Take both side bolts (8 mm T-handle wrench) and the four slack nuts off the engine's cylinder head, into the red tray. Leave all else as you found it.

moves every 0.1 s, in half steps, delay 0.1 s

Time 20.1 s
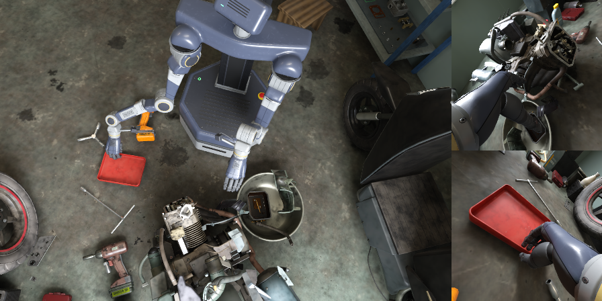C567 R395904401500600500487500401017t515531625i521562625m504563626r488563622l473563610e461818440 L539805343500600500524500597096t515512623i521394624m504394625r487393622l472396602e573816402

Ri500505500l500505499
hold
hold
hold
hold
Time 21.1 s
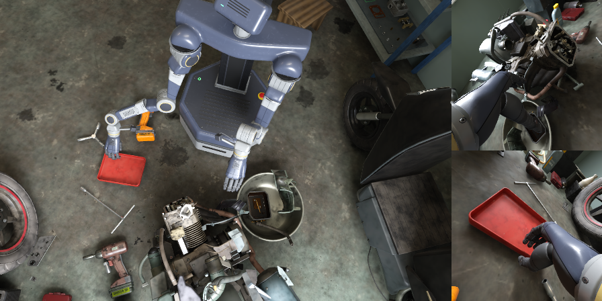C567 R395899401500600500487499401030t515525625i521569625m504569626r488570622l473572609e463819441 L539805343500600500524500597096t515512623i521394624m504394625r487393622l472396602e573816402

R517416494498502500500
R529418489
R544420485496502500500
R557420480492504499500
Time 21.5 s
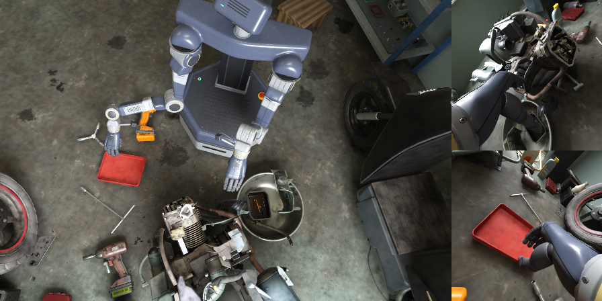C567 R399881399499600499486498401030t515525625i521569625m504569626r488570622l473572609e472822443 L539805343500600500524500597096t515512623i521394624m504394625r487393622l472396602e573816402

R563422479492504501500
R565422477492504501500
R565422477492504499500
R565424477492504499500
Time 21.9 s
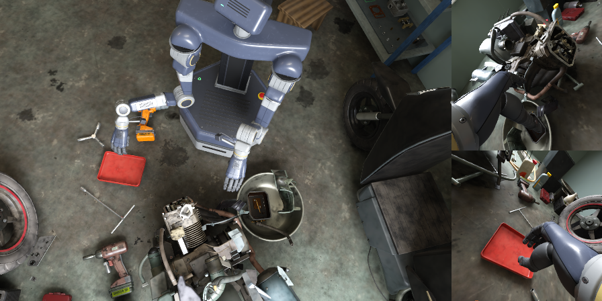C567 R413864394498600493483493402030t515525625i521569625m504569626r488570622l473572609e484824452 L539805343500600500524500597096t515512623i521394624m504394625r487393622l472396602e573816402

R565424477492504501500
R563424477492504501500
R563422477492504501500
R563424477494504499500
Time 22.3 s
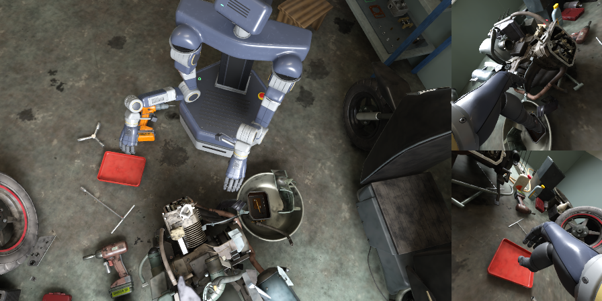C567 R427847389497599487480487403030t515525625i521569625m504569626r488570622l473572609e490825461 L539805343500600500524500597096t515512623i521394624m504394625r487393622l472396602e573816402

R563424477494502499500
R561424479492502501500
R552438484494504501500
R538456488496502500500
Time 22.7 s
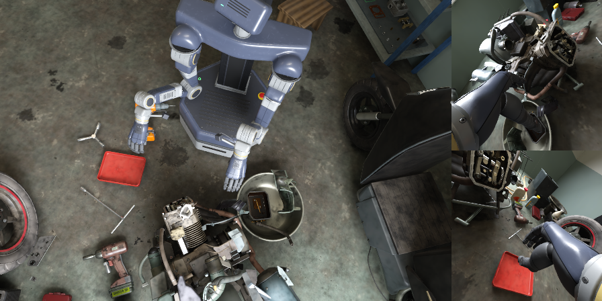C567 R440831384495598482477481404030t515525625i521569625m504569626r488570622l473572609e491825465 L539805343500600500524500597096t515512623i521394624m504394625r487393622l472396602e573816402

R519478494498500500500
R506492499
R500498500
hold
hold
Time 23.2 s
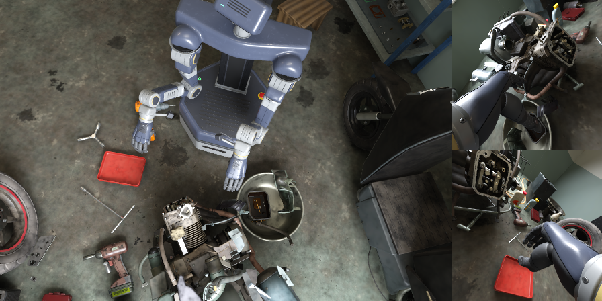C567 R444827382495598481477480405030t515525625i521569625m504569626r488570622l473572609e491825465 L539805343500600500524500597096t515512623i521394624m504394625r487393622l472396602e573816402

L504496498500498500500
L513494489498492500500
L525490477494484501500
L540484464492476503500e492496495
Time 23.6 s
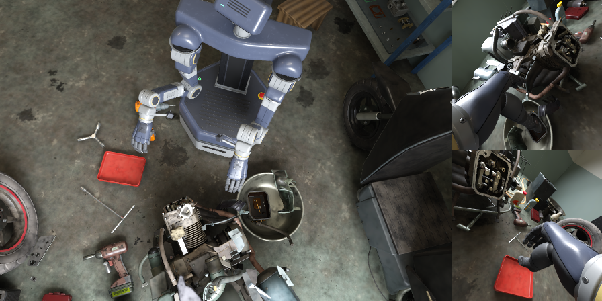C567 R444827382495598481477480405030t515525625i521569625m504569626r488570622l473572609e491825465 L540804342500600499520501598096t515512623i521394624m504394625r487393622l472396602e573816402

L559478456490466503500e485494494
L576474450490458501500e485490490
L592470448488450501500e485488486
L610470450486442500500e483488486
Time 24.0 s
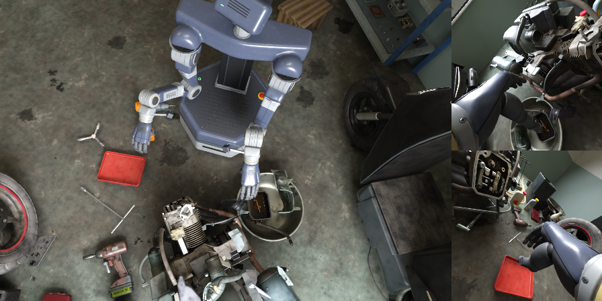C567 R444827382495598481477480405030t515525625i521569625m504569626r488570622l473572609e491825465 L555799331500600492492508599096t515512623i521394624m504394625r487393622l472396602e571814400

L627470458486436500500e481486486
L644474472488432499500e479484486
L654480489490428497500e478482483
L660486508495426493500e478480483
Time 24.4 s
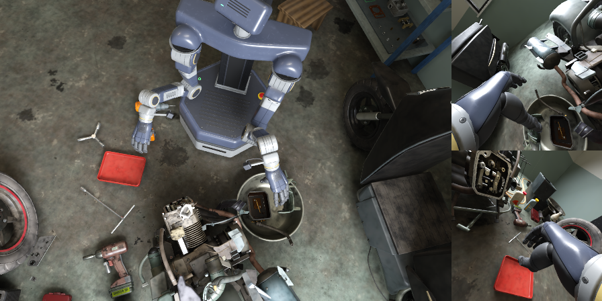C567 R444827382495598481477480405030t515525625i521569625m504569626r488570622l473572609e491825465 L584793323505599484447516583096t515512623i521394624m504394625r487393622l472396602e567811397

L662492530499424492500e476478483
L657500553503424490500e474478483
L641500568505424489500e472474481
L621486574499424490500e471462473
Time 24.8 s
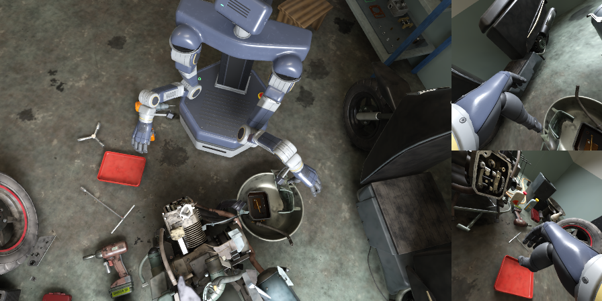C567 R444827382495598481477480405030t515525625i521569625m504569626r488570622l473572609e491825465 L618792331518598491411520542096t515512623i521394624m504394625r487393622l472396602e562806393

L600472575493424489500e469454466
L582470577493428489500e469448466
L568474578497434488500e471446469
L556476579502442486500e473446473
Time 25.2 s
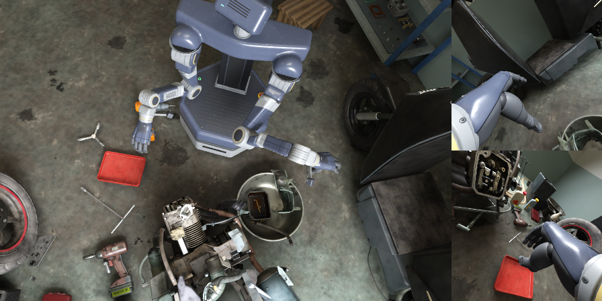C567 R444827382495598481477480405030t515525625i521569625m504569626r488570622l473572609e491825465 L639787348527596500404527489096t515512623i521394624m504394625r487393622l472396602e555796386

L542478575506448487500e477448475
L531480568507456487500e480450480
L524482559511464487500e480452484
L519484550511470487500e483454486
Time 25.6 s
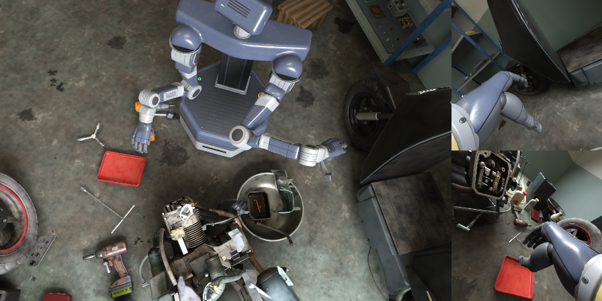C567 R444827382495598481477480405030t515525625i521569625m504569626r488570622l473572609e491825465 L648783364533593516417537457096t515512623i521394624m504394625r487393622l472396602e550785380

L514484542511476489500e487460489
L508486533511482491500e493466489
L507488525511486493500e493470491
L506490517509490495500e495476493
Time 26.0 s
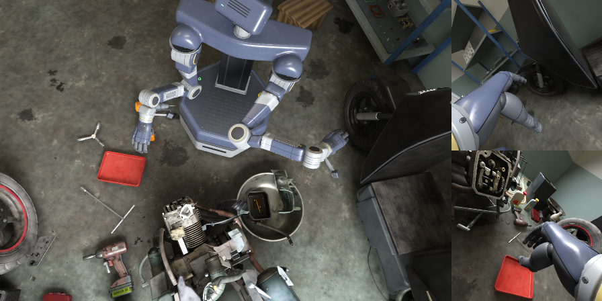C567 R444827382495598481477480405030t515525625i521569625m504569626r488570622l473572609e491825465 L651780373536589529428546448096t515512623i521394624m504394625r487393622l472396602e547775377

L505492513507494495500e494484497
L501496508e496490500
L500498504
hold
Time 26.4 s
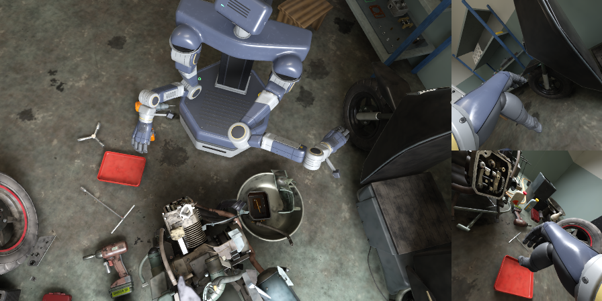C567 R444827382495598481477480405030t515525625i521569625m504569626r488570622l473572609e491825465 L651778375537586534432551447096t515512623i521394624m504394625r487393622l472396602e546771376

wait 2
Lr500504501
Li501500500m501500500r500524499l501512505
Li502500500m502500500r501557481l505543504
Li502500500r502558455l507562480
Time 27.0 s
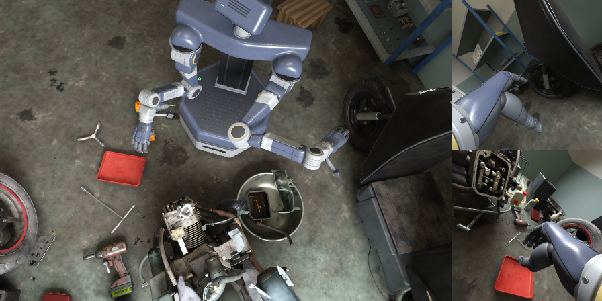C567 R444827382495598481477480405030t515525625i521569625m504569626r488570622l473572609e491825465 L651778375537586534432551447096t515512623i522395624m505394625r487412622l473405606e546771377

Lr503535451l505547456
Lr501509470l502519459
Ll500501478
Lr500500498l501500495
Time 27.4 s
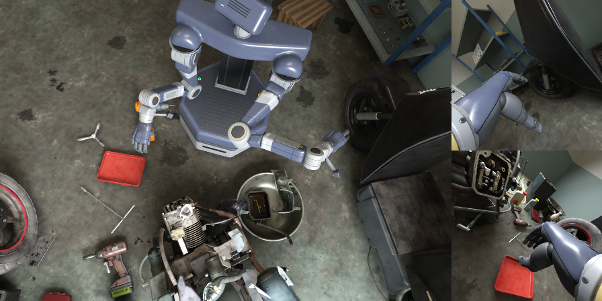C567 R444827382495598481477480405030t515525625i521569625m504569626r488570622l473572609e491825465 L651778375537586534432551447096t515512623i523394624m506394625r490460571l478462565e546771377

Lr500500498l501500498 B500500499
Lr500500498l501500498 B501500494
Lr500500498 B501501485
Lr500500498 B502501474
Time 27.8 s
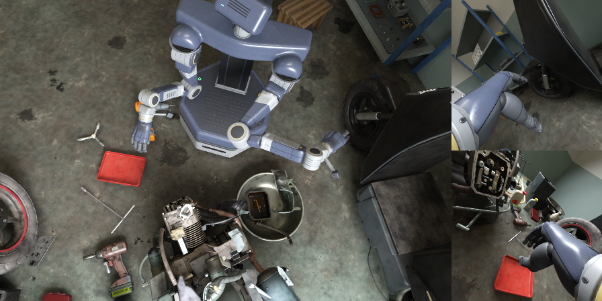C567 R443827383495598481476480405030t515525625i521569625m504569626r488570622l473572609e491825466 L650778373538586534431550448096t515512623i523394624m506394625r490460569l479462561e545771376

Ll500499499 B503501464
B504501456
Lr500499499 B505501449
B506502441
